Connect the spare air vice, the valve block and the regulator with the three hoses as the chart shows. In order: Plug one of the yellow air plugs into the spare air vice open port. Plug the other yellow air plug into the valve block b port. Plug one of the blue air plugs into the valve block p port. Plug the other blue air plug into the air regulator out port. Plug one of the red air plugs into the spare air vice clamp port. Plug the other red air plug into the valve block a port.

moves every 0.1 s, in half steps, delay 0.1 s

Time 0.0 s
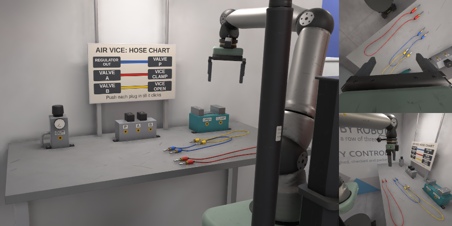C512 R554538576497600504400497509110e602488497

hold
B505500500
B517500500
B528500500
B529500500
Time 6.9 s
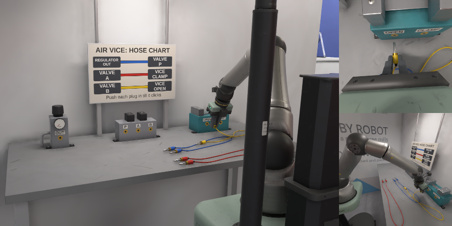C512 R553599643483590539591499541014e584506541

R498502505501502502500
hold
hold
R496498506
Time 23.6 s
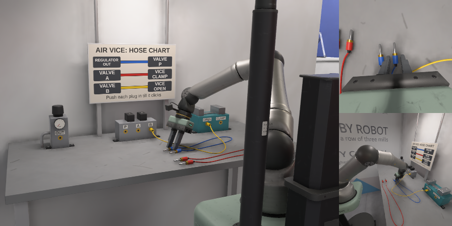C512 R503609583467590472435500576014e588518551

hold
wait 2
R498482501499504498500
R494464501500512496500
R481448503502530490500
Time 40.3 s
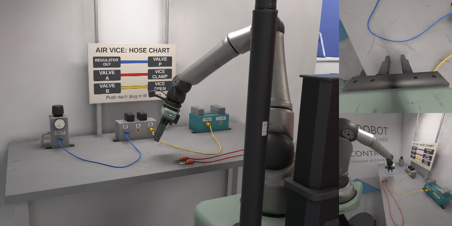C512 R493593559459591492484501599028e584492521

R603514481499464503500
R586516483499472503500
R566520489499478503500
R540522491501486502500
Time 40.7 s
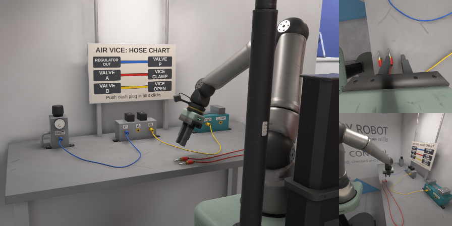C512 R514596555461590483460500592028e598494520

R520520492501492502500
R506512495
hold
hold
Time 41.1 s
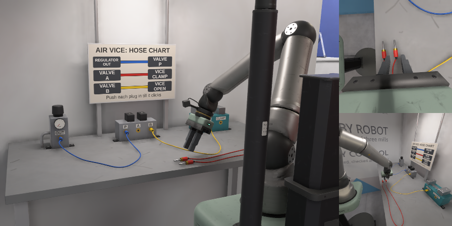C512 R518600554461590481455500589028e601495521

hold
R495512498
R489524497500498500500
R487530496
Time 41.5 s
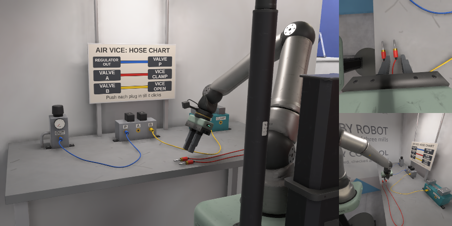C512 R517603553461590480455500589028e600496523

R487532493500498500500
R487528493500498500500
R491520496
R495510498
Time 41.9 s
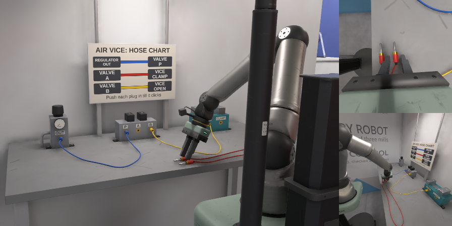C512 R514608552461590480454500589028e597499528

hold
R500500500
hold
R500500500500500500472
hold
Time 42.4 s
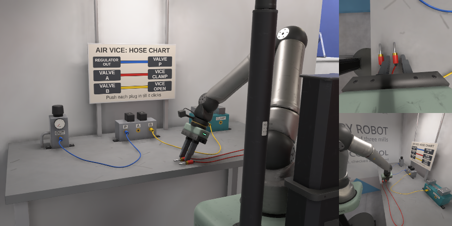C512 R514609552461590480454500589023e597499528

hold
hold
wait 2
R504482503499502498500
R508464512499504498500
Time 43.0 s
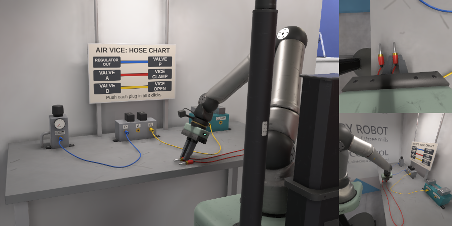C512 R514607552462590480454500589014e597498527

R522450529500512496500
R539444550499522494500
R555450568500532491500
R564460582500538491500
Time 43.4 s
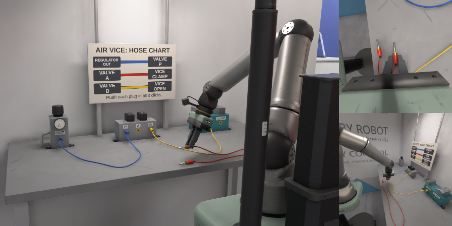C512 R522596562463592486469502595014e598493518

R566470590500544491500
R571478594502548490500
R569486595503552492500
R570492597503554492500
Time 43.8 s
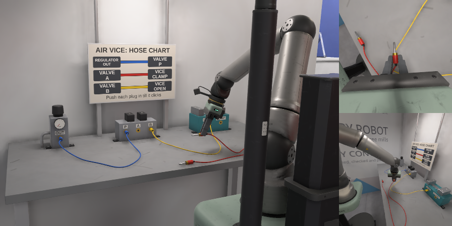C512 R537591583466594499505503600014e597491515

R571496599504556494500
R568498598505558497500
R568502598506558499500
R567506600507556501500
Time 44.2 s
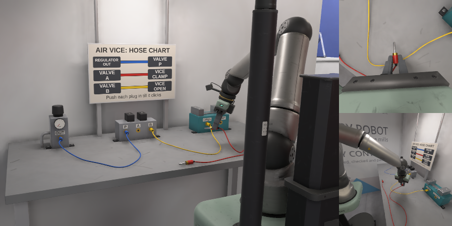C512 R552590604472595515546500589014e596493520

R564510602508554503500
R561514601506552504500
R557518603507550505500
R552520601508546507500
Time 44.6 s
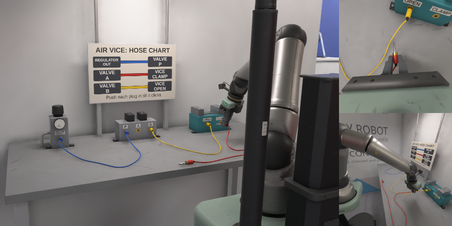C512 R566593627478593529577498564014e596500530

R541522594507536505500e505544554
R529524584507528505500
R515522569506520504500
R502518553504514503500
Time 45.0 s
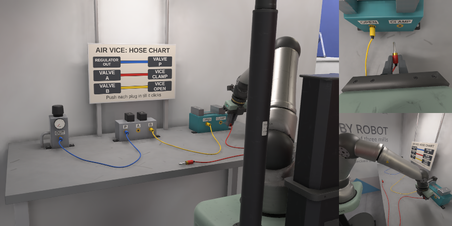C512 R573598645482591538590500545014e596509541

R493512539503508501500
R490508528501504502500
R494502514
R498502505
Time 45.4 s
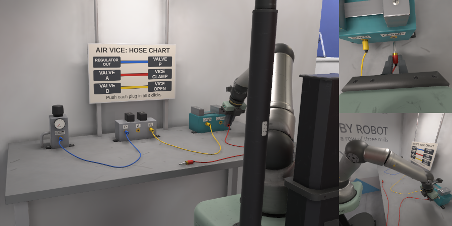C512 R571599652482590539591500541014e594513545

R500500500502500499500
hold
hold
R496500506
